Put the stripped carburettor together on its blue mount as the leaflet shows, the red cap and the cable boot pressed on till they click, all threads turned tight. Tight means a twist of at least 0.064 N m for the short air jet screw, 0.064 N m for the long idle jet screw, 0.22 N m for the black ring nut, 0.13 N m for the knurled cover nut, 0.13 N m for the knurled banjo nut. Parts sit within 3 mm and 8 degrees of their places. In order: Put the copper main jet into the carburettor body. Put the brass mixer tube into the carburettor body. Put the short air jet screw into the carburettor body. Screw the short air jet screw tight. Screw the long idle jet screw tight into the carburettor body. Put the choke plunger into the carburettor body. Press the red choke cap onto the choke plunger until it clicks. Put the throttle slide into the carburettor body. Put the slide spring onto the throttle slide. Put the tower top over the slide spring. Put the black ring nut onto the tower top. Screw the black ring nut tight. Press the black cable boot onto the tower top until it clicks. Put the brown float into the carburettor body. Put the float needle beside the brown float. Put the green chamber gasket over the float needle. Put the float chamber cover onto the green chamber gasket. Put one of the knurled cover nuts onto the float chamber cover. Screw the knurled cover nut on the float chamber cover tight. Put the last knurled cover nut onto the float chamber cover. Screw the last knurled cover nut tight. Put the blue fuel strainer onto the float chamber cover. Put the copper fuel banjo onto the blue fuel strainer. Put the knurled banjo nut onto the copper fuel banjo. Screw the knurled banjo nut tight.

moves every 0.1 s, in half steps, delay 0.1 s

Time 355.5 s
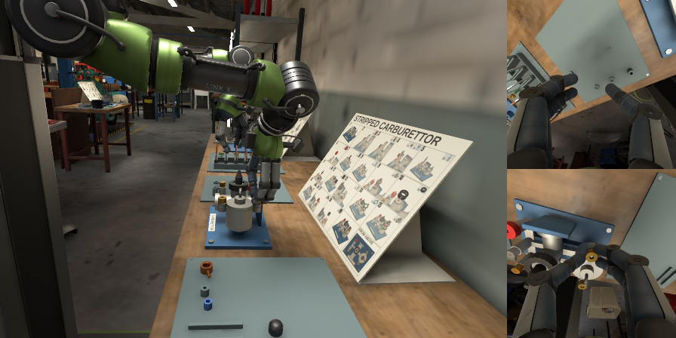C517 R505560396491600499556504417012t500483644i512511646m488512646e441485357 L488549468514597519443524421040t500529646i512472646m488472646e404489458

R496498500508426504500
R496498500504464502500t500498501m500501500
R496500500t500505499i500496499m500498498
R496500500500506500500t500510497i500492497m500495497
R498500500496540500500t500512496i500490497m500492497
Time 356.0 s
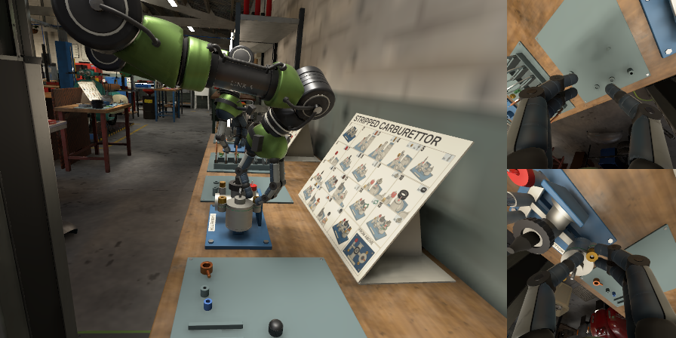C517 R505561396490600499585508448011t500483644i512512646m488511646e446483360 L488549468514597519443524421040t500529646i512472646m488472646e404489458

R498500500492576500500t500508497i500491497
R500500500488602499500t500504499i500494498m500495498
R500500500488612499500t500505498i500494498m500494498
R500500502490614499500t500507497i500493497m500493497
R500500502490612497500t500508497
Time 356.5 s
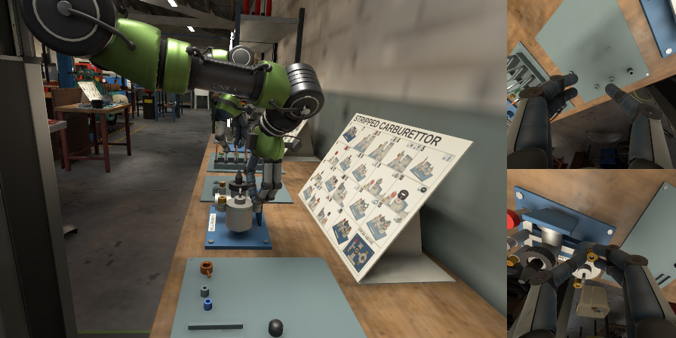C517 R505561396489599498535502406008t500485644i512510646m488510646e435487355 L487549468514597519443524421040t500529646i512472646m488472646e404489458

R500500500488612497500t500508497i500492497m500492497
R502498500490606497500
R502498500494572498500
R500498500498534498500
hold
